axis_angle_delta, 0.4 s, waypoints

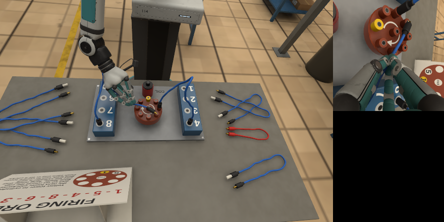R 544 -76 906, 41 56 -72, 83 -56 4, 2, tips 0 -7 150, 10 -2 152, 4 7 151, -7 11 149, -11 -6 152. Base. Camera 988 10 1537, -54 9 -84, -2 99 12

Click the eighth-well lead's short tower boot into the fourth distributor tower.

position: 0.0 -0.1 0.7; rotation: -0.89 0.44 -0.15 0.6; gripper: 0.2; thumb: 0.0 1.3 -0.9; index: -2.3 0.6 -1.2; middle: -1.1 -1.8 -1.1; ring: 1.1 -1.6 -1.1; little: 2.3 1.0 -1.2
base: 0.0 0.0 0.0
